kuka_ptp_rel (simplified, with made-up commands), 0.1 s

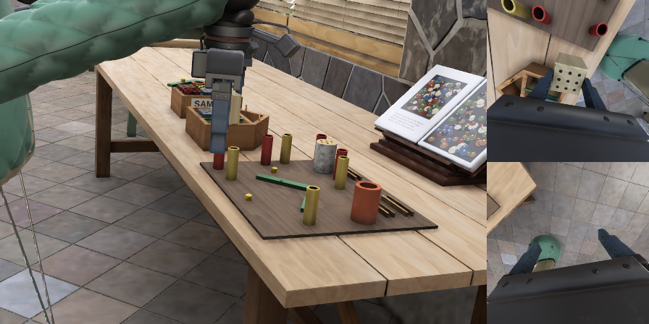R joints 102 78 -80 109 -80 110 -147, 639 -540 1076, 0 0 -100, 0 -100 0, 110. L joints 115 61 -107 123 102 -87 -2, 629 284 969, 1 0 -100, -88 -47 0, 56. Torso joints 526. Camera 662 -1408 1310, 2 95 -30, 100 1 9

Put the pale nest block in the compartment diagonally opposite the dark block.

R: PTP_REL {A1 -0.08, A2 0.04, A3 -0.05, A4 0.02, A5 -0.05, A6 -0.11, A7 -0.03}
L: PTP_REL {A1 0.29, A2 2.43, A3 -0.23, A4 0.27, A5 -0.49, A6 -0.87, A7 -3.34}
L: GRIP(45.6)
SET_torso({t1 1.0})
